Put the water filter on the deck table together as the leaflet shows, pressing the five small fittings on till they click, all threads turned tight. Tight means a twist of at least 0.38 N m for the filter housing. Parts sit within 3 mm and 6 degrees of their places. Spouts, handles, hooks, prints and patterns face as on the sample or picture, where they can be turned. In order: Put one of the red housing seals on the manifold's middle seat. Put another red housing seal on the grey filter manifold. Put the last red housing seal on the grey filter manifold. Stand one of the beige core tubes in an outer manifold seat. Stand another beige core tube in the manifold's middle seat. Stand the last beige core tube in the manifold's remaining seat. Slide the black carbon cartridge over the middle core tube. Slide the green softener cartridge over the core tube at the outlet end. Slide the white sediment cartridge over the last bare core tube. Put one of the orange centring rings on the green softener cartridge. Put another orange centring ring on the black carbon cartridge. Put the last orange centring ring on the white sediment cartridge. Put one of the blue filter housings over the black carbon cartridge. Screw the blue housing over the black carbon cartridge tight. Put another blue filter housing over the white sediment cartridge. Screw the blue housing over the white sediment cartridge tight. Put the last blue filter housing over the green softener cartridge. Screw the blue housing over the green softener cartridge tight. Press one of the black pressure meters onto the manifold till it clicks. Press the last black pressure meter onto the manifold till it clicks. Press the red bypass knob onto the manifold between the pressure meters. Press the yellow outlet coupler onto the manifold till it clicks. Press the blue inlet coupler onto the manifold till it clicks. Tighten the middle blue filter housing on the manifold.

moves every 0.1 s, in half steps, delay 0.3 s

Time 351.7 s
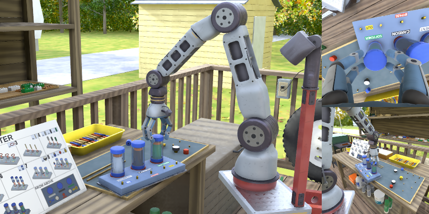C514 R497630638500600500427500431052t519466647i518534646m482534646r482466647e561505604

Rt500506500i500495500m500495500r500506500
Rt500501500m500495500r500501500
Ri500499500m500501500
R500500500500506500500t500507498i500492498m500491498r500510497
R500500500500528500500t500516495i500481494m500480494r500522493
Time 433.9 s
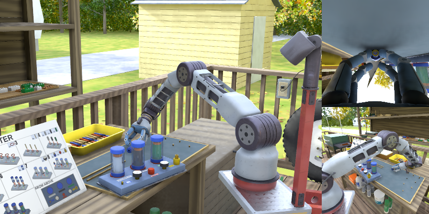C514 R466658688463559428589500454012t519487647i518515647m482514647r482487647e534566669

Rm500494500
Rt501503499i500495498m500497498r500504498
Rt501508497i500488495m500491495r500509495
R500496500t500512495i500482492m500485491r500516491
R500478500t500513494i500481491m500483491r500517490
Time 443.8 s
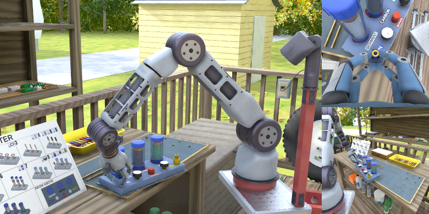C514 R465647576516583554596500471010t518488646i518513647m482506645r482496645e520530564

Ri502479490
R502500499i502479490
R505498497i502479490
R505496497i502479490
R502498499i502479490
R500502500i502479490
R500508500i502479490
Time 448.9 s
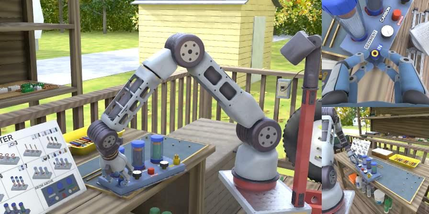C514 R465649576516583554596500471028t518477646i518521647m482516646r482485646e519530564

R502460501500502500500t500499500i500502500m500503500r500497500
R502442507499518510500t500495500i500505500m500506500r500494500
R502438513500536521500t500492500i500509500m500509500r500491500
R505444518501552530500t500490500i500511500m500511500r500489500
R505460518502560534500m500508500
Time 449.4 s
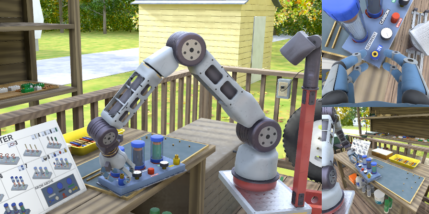C514 R465645576516583554596501471038t519473646i518527646m482527647r482473646e521528565

R506470521502562536500
R506472521502562536500
R506472521502562536500
R506472521502564536500
R507472519500564534500
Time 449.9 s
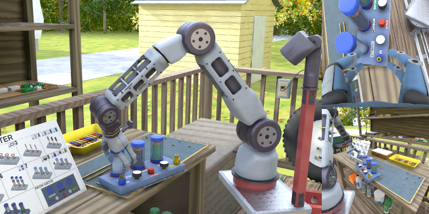C514 R466633580516587547570524432061t519462646i518538646m482538647r482462647e529520571

R504470520499566531500
R506470521500566529500
R506472521500566527500
R506472521498566527500
R506472521498568529500
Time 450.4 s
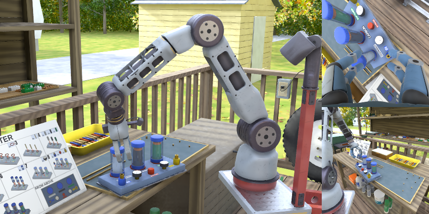C514 R467626585513591540517537409062t519461646i518539646m482539647r482461646e536515577

R508474523498568527500
R508480523499568525500
R506488527499568523500
R509494532497568522500
R510500535496570520500
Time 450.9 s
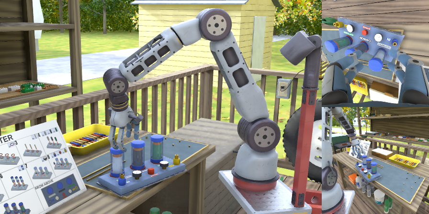C514 R469618591511595530446531422062t519461646i518539646m482539647r482461646e544510582

R510500535496570520500
R508500534497570518500
R510498535494570519500
R510502535495570517500
R511504533495570515500
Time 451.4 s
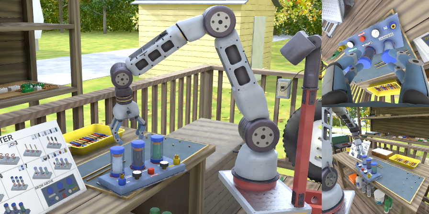C514 R472616599508597522406515471062t519461646i518539646m482539647r482461646e549508587

R509510532496570513500
R509512532494570513500
R509514532493570510500
R509512532493572510500
R509512532493572508500
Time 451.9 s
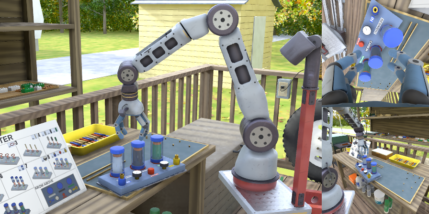C514 R474617607505599513406500534062t519461646i518539646m482539647r482461646e552506591

R509512532492570506500
R508512530492564506500
R509510526494556505500
R507508519495542503500
R503506511498526501500
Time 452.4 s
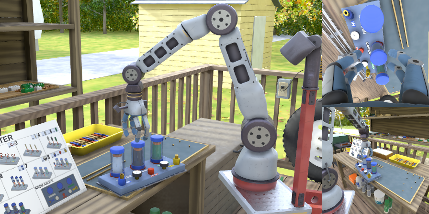C514 R477621616502600504447498585062t519461646i518539646m482539647r482461646e553506596

R502502507499514502500
hold
R500500500500502500500
hold
hold
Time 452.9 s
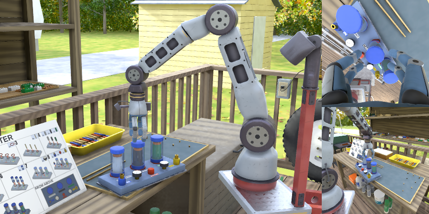C514 R478623620500600500478500598062t519461646i518539646m482539647r482461646e553507598

hold
hold
R501516498
R502534499t500502500i500498500m500498500r500502500
R501538498t500505500i500495500m500495500r500505500
R500530500
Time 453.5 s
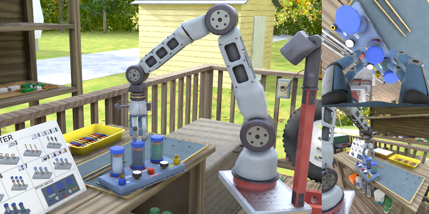C514 R478623620500600500479500598062t519461646i518539646m482539647r482461646e553507598

R500518500t500505500i500495500m500495500r500505500
Rt500505500i500495500m500495500r500505500
R500500500t500505500i500495500m500495500r500505500
Rt500505500i500495500m500495500r500505500
Rt500504500i500495500m500495500r500505500
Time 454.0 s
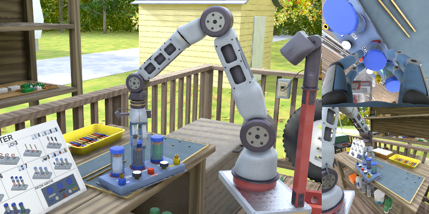C514 R478630620500600500479500598051t519467646i518534647m482534647r482466647e549508599

Rt500499500i500495500m500495500r500505500
Rt500499500i500499500m500499500r500501500
Rt500511497i500485496m500484496r500516496
Rt500523493i500469488m500469488r500531488
Rt500531487i500459479m500458479r500542479
Rt500529488i500460480
Rm500460480r500540480
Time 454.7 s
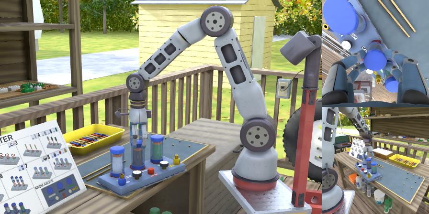C514 R478630620500600500479500598040t519471646i518528647m482528647r482471647e549508599

Rt499527489r500540481
hold
hold
R498496499
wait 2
R500496500500488500500
R500496500500474500500
R500496500500454500500
R498496499500434500500
R498496499500410500500
R500496500500390500500
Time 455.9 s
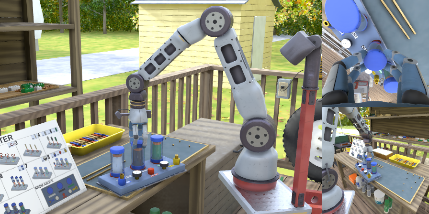C514 R478630620500600500471500596036t519474646i518526646m482526646r482473646e549508599

R500496500500380500500
R500496500500380500500
R500496500500380500500
R500496500500378500500
R498496499500378500500
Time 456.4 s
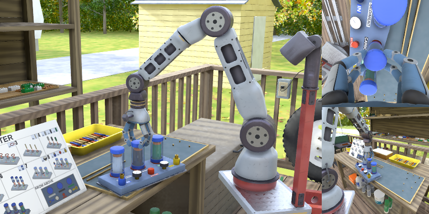C514 R478630620500600500410500543036t519474646i518526646m482526646r482473646e549508599

R498496499500380500500
R499496502500380500500
R499496502499380502500
R498496501499380502500
R498496499502380501500
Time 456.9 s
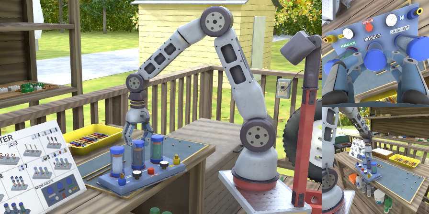C514 R478630619501600500414500449036t519474646i518526646m482526646r482473646e549508599

R498496499502380501500
R498496501499384502500
R498496501499400502500
R498496501500422500500
R498496499500454500500
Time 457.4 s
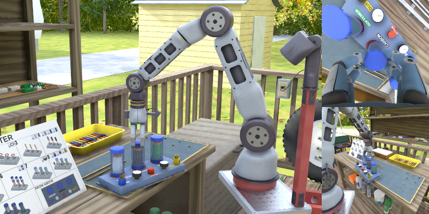C514 R478630619501600500516500401036t519474646i518526646m482526646r482473646e549508599

hold
hold
hold
hold
R498496501500530500500i501462482m501462482r501539482
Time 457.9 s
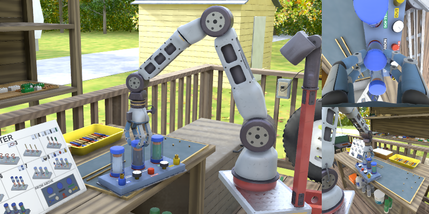C514 R478630619501600500567499426036t519474646i518526646m482526646r482474646e549508599

R498496501500562500500t499525490i501463483m501463483r501537483
R498496499499592502500i501464483m501464483r501536483
R498496499499610502500t499524490i501464484m501464484r501536484
R498498501500620500500i501465484m501465484r501535484
R498498501500622500500t499524491i501465485m501465484r501535485
R498496501500622500500i501465485m501465484r501535485
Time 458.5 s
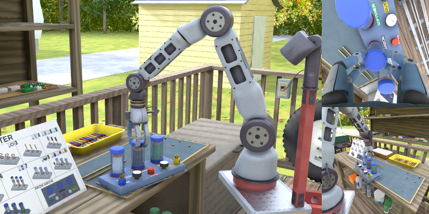C514 R478630619500600500535500406036t519474646i518526646m482526646r482474646e550508599

R498496501500622500500i501466485m501465485r501535485
R498498501500622500500t499523491i501466485m501465485r501535485
R498498501499624502500i501466485m501466485r501535485
R498496501499624502500i501466485m501466485r501535485
R499498502500622500500i502466485m502466485r502535485
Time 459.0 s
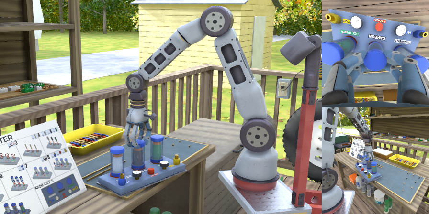C514 R478630619501600500434500425036t519474646i518526646m482526646r482473646e549508599

R499498502500616500500i502466485m502466485r502534485
R500496500500610500500i502466485m502466485r502535485
R500496500500596500500i502466485m502466485r502534485
R500498500500580500500i502466485m502466485r502534485
R499498502500564500500i502466485m502466485r502534485
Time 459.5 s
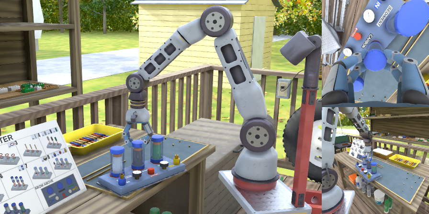C514 R478630620500600500402500522036t519474646i518526646m482526646r482473646e549508599

R500496500500550500500i502466485m502466485r502534485
R500496500500538500500i502466485m502466485r502534485
R500496500500528500500i502466485m502466485r502534485
R500496500500520500500i502466485m502466485r502534485
R500496500500514500500i502466485m502466485r502534485
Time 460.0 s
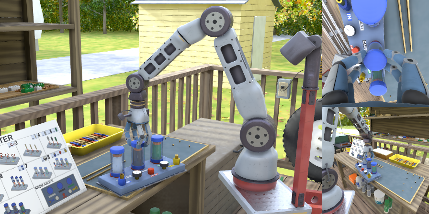C514 R478630620500600500437500578036t519474646i518526646m482526646r482473646e549508599

R500496500500510500500i502466485m502466485r502534485
R500496500500510500500i502466485m502466485r502534485
R500496500500510500500i502466485m502466485r502534485
R500496500500510500500i502466485m502466485r502534485
R500496500500510500500i502466485m502466485r502534485
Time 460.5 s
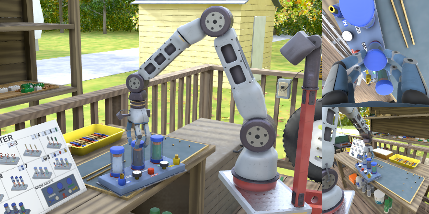C514 R478630620500600500450500586036t519474646i518526646m482526646r482473646e549508599

R500496500500510500500i502466485m502466485r502534485
R500496500500512500500i502466485m502466485r502534485
R500496500500512500500i502466485m502466485r502534485
R500496500500510500500i502466485m502466485r502534485
R500496500500510500500i502466485m502466485r502534485
